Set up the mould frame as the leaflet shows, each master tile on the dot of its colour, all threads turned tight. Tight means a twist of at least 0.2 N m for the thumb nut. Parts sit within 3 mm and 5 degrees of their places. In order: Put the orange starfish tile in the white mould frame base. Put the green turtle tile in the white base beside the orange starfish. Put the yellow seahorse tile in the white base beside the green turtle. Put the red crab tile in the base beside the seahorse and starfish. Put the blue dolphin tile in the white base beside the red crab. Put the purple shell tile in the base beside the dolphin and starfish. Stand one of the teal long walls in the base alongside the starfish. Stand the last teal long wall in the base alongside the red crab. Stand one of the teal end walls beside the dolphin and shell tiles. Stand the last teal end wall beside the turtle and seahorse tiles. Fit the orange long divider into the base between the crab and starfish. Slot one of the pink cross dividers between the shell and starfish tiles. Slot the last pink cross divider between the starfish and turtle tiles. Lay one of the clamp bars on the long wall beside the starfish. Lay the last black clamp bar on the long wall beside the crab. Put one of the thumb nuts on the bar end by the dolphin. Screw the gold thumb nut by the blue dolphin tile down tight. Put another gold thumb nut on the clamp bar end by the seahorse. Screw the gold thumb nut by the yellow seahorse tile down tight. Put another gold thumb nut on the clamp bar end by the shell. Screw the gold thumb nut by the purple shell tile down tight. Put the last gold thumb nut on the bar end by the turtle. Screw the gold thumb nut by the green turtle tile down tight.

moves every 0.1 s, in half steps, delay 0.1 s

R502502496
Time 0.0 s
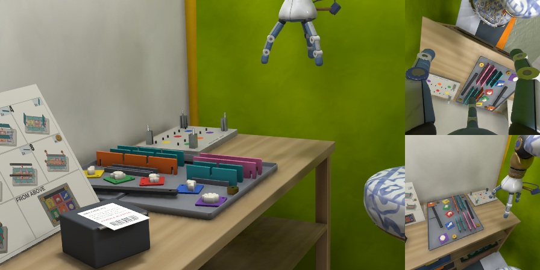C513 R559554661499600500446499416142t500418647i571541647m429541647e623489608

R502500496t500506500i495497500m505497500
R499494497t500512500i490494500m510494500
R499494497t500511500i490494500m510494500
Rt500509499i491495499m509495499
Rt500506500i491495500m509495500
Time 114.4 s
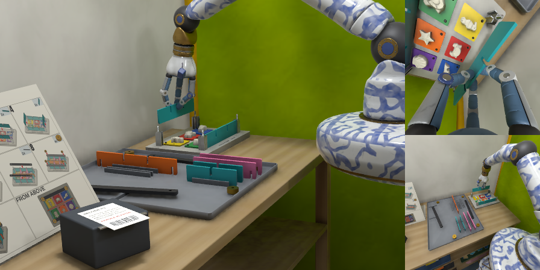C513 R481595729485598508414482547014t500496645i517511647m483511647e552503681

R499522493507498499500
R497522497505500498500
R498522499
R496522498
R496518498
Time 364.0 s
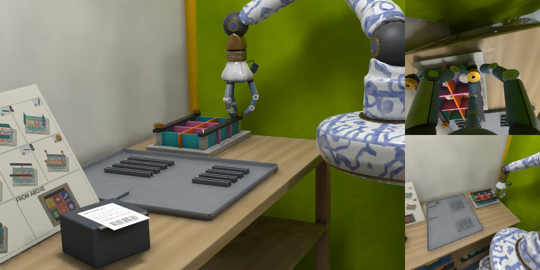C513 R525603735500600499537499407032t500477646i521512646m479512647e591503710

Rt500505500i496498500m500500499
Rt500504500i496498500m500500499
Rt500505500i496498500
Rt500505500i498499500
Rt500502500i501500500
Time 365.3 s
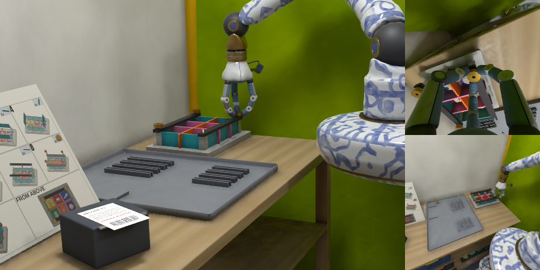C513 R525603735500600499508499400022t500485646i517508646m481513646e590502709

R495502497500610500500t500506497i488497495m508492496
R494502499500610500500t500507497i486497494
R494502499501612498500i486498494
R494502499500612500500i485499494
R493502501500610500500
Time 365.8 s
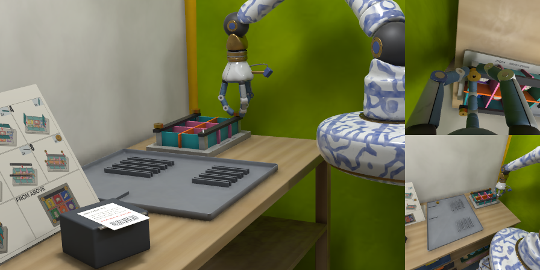C513 R526602735501600500421500438021t500485646i518507647m482511646e585497703

R493502501500612500500i484500494
R490502502501612498500e485490484
R492504503501612498500
R494502504502610501500
R494502504502610501500
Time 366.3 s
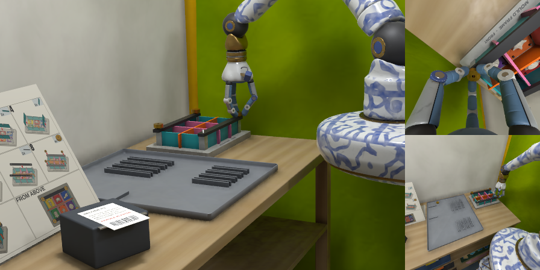C513 R525602735501600499405501532021t500484646i517507646m482510645e579494698

R494504504500612500500
R497502503501612498500
R498502504501610498500
R498504504501612498500
R500504504501612498500
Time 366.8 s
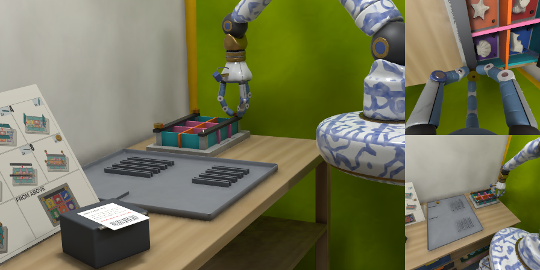C513 R525602735500600499475501597021t500484646i517507646m481510646e573492692

R501504503501610498500
R504504502501610498500t501507496i484501494e489498486
R504504502501612498500
R504504502499612497500
R504504500499612497500t501507497m505493497
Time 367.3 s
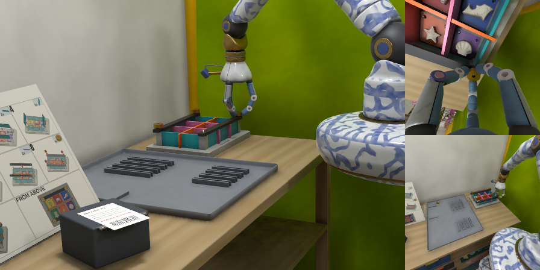C513 R524602735499600500567501574021t500484646i518505646m483511645e567491686

R505504498499612497500
R505504498500612496500
R505504498500612496500
R504504495499612497500t501508497
R503504495499588497500t501508496m505492497
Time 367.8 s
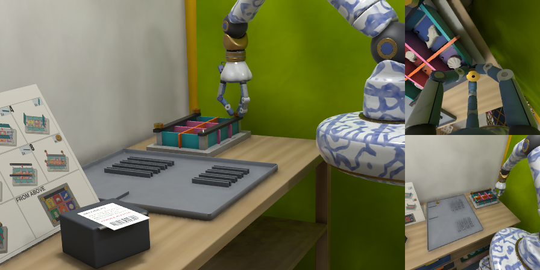C513 R525602736500600500599500484021t500484646i517505646m482512646e561492680

R500504496499546497500t501509496
hold
hold
Rt501507497i486501494m508492496
Rt501503498i493500497m504496498
Rt500499500i500499500m501500500
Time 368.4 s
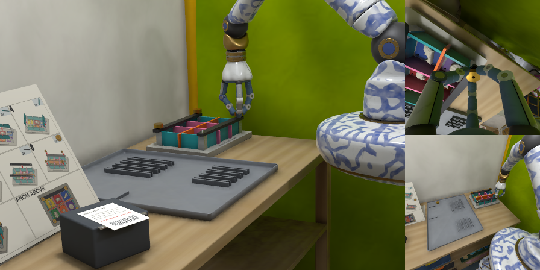C513 R525602736500600499590500456020t500485646i515508646m480511646e558493678

Ri501500500m499500500
Rt500498500i501501500m499501500
Rt500498500i501502500m498501500
Rt500497500i502502500m498501500
Rt500493500i506505500m496502500
Rt500493500i505504500m497502500
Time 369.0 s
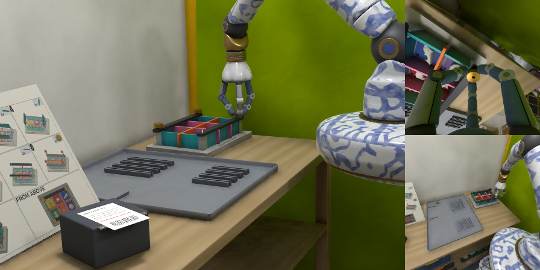C513 R525602735500600499590499456027t500481646i518509646m477513647e558493678

Rt500494501m499500500
Ri501502500m502499500
hold
R497502497
R498502495500476500500
R499502497502434501500
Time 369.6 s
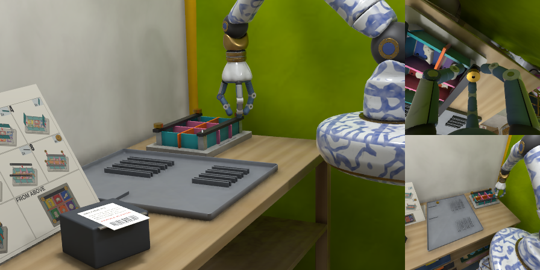C513 R525602735500600499590499457036t500474647i523513646m477513646e558493678

R497502501501400503500e533490528
R497502501499386502500
R497502501499386502500
R497502501499388502500
R497502501499386502500
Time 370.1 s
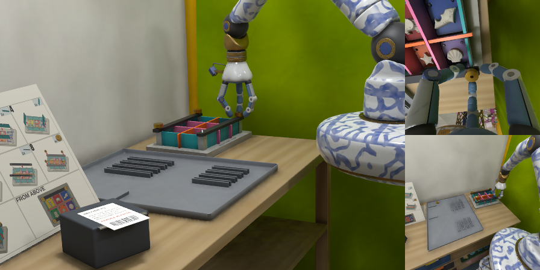C513 R525602735500600500590500544036t500474647i523513646m477513646e564491682

R497502501500386500500
R496502498502386501500
R496502498499388502500e535498529
R498504499499388502500
R497504501499386502500
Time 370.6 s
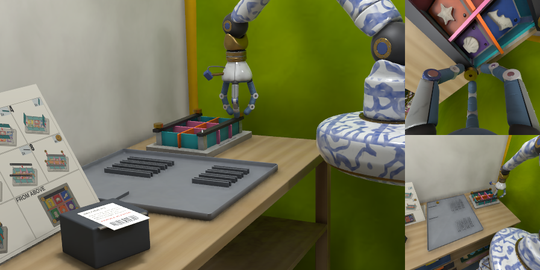C513 R525602735500600500509500600036t500474647i523513646m477513646e570491688

R497504501500386500500
R497502501500386500500
R497502501500386500500
R498502499500388500500e535508529
R497502501500386500500
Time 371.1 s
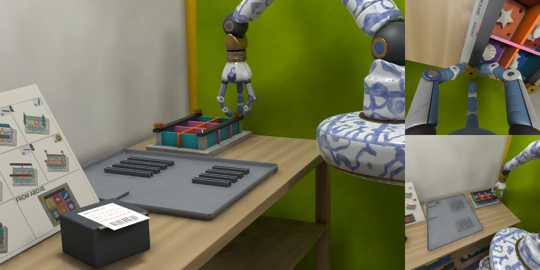C513 R525602735500600500420500559036t500474647i523513646m477513646e576492694

R497504501499388502500
R496504498500388500500
R498502499500388500500
R497502501500388500500
R497504501500388500500
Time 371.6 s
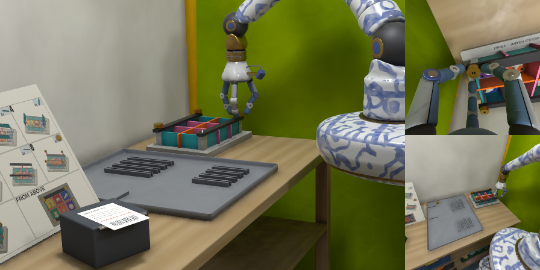C513 R525602735500600500407500463036t500474647i523513646m477513646e582495700

R497504501500388500500e533518528
R498504499500386500500
R499502502500386500500
R497502501500388500500i499498500
R496502500500412500500i499499500
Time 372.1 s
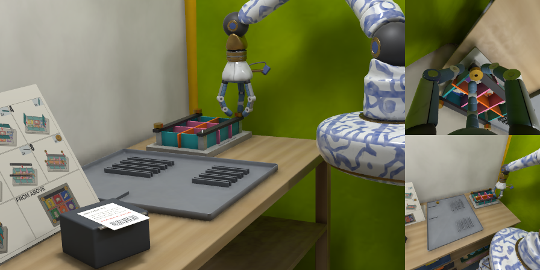C513 R525602735500600500483500401036t500474647i523514646m477513646e588499707

R498504499500454500500
hold
hold
hold
Rt500506500i496498500m504498500
hold
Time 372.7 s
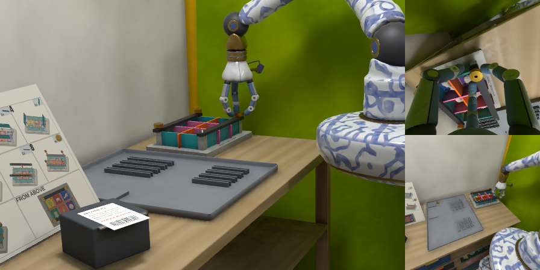C513 R525602735500600499513499401036t500474647i522513646m477513646e590501709

Rt500506500i496498500m504498500
Rt500506500i500501500m504498500
Rt500506500i501500500m500500499
Rt500506500m500500499
Rt500506500
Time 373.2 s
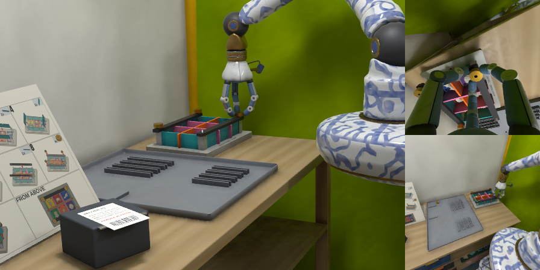C513 R525602735500600499513499401026t500484647i521512647m481511647e590501708

Rt500506500i499500500
Rt500506500m500500501
Rt500503498i495498498m504498499
Rt500505496i491495496m508495496
Rt500508494i488493494m511494494
R496502498500522500500i489494495m510495495
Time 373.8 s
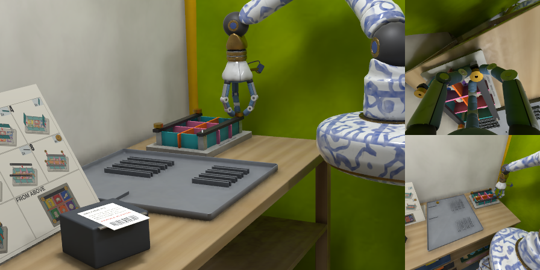C513 R525603735500600500513500401021t500489647i519511646m481511646e590501709

R497502497500562500500i490495496m509496496e499490493
R497502497500592500500
R495502496500604500500i488498496
R495502496500606500500i486501496m506496498
R494502493498606499500
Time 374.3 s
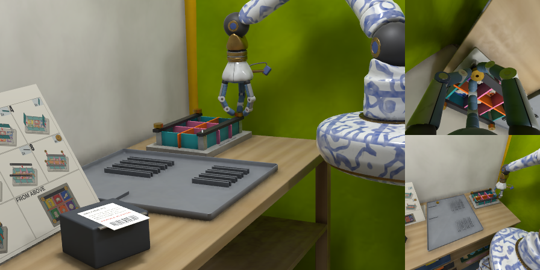C513 R525603736500600500459500409017t500490645i522504646m484509644e588499706

R491500491500606500500t500506497i484506496m504496498
R488500492500606500500i484508496
R485502493500606500500e485488484
R487502494500606500500t501505498i485510497m504497498e486492487
R490500498500608500500t501502500m506497498
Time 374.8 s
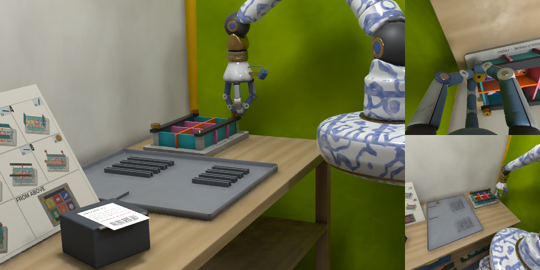C513 R526603735500600500402500479009t500495643i516502644m485505644e582495700

R489500499500606500500t500503499i494503498m506500498
R490500502500606500500t500503499i494504499
R492500503500608500500t500504499i494504499m504500499
R493500501501606498500
R492502503501606498500
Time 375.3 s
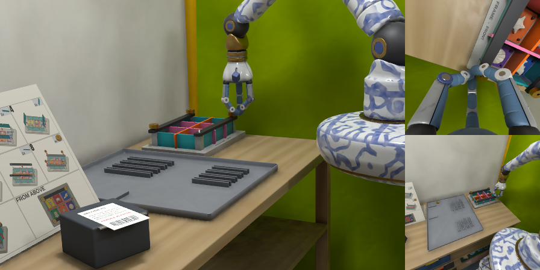C513 R526602734500600499425501567002t500497643i512498642m490505642e576492695

R493504506503582499500t500504499i494506500m504498499
R495504506502546501500t500504498
Rt500505498m505498498
Rt500499500i501510503m498502501
Rt500499501
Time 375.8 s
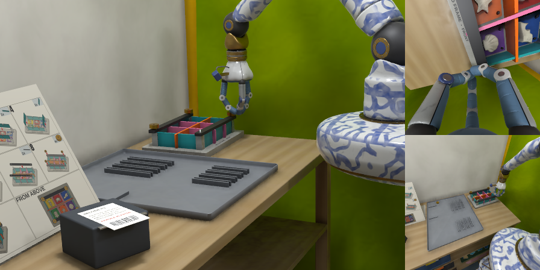C513 R525602734500600499473501596001t500497644i512497642m490505643e573491691

R496504498500500500500
R496504498
hold
hold
hold
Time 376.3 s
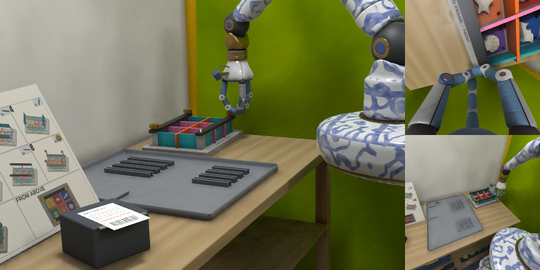C513 R525601734499600499473501596003t500497645i512501643m488507644e573491691

Rt500498500i502505502
Rt500490502i506507503m495503502
Rt500480502i511510503m491506502
Rt500479502i512511504m489506502
Rt500486500i513512504
Ri513513505
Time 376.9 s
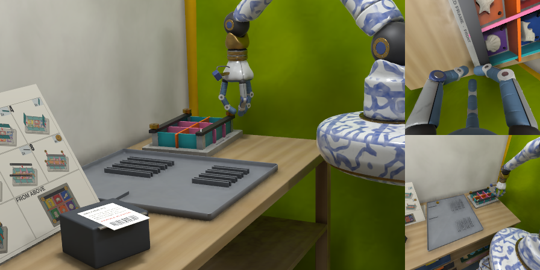C513 R526601734499600499473501596023t500479647i514504642m481511646e573491691

Ri514514505
Ri515515506
R493500501i516516506
R493486501i517516506
R492476503i517516505
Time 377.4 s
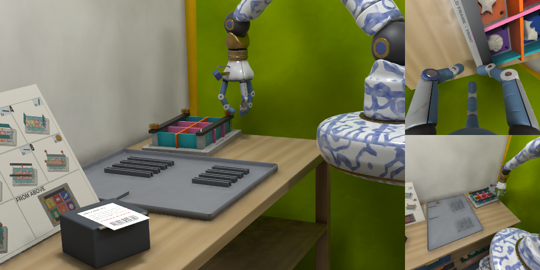C513 R526601734500600499473501596033t500473646i518509644m476513647e573490691

R492468503i516515504
R497476501i503504500
R498484499i493493498
R496494498i490491498
R496500498i492493498
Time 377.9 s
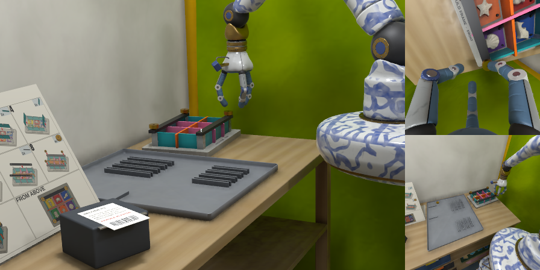C513 R525595735499600499473501596045t500473646i531521648m476513647e575488689

hold
hold
hold
hold
R484504510
R471506520
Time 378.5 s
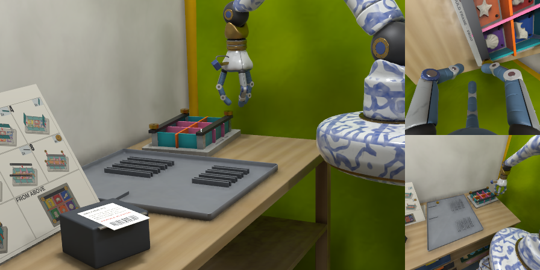C513 R525594735499600499473501596038t500473646i524514647m476513647e575488688

R465508524
R468508521
R478506514
R485504509
R492504503
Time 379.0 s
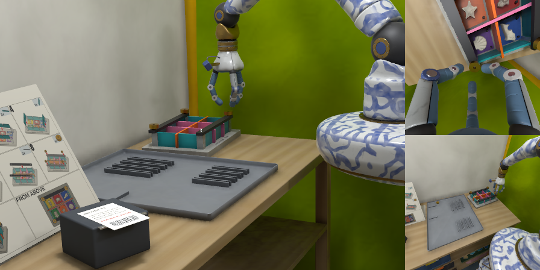C513 R519595740500600499473501596038t500473646i524514647m476513647e571494692

hold
hold
hold
hold
R497516501t500501500i498498499m503499499
R497528501t500505499i493496498m507496498
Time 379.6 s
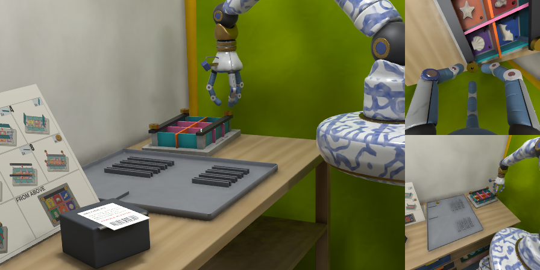C513 R518595740499600499473501596038t500473646i523514647m476513647e570494692

R496532500t500501500i498499500m502499500
R496528498i501500501m499501501
R498522499m497502501
R498514499
hold
